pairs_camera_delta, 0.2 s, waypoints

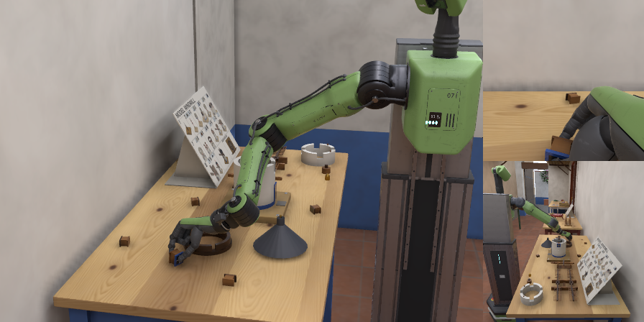R -173 249 1723, -49 87 6, -73 -44 53, 10, tips 15 29 124, 16 65 125, 6 44 67, -10 40 60. Base. Camera 1643, 0 -94 -34

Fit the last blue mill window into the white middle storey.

position x=+0 y=-2 z=-1 rotation rx=+0.0 ry=+0.0 rz=-0.1 grip=-10 thumb thumb_x=+1 thumb_y=+10 thumb_z=-3 index index_x=+1 index_y=-10 index_z=-3 middle middle_x=+0 middle_y=+0 middle_z=-3 ring ring_x=+0 ring_y=+1 ring_z=-2 | base forward=+0 left=+0 turn_left=+0.0
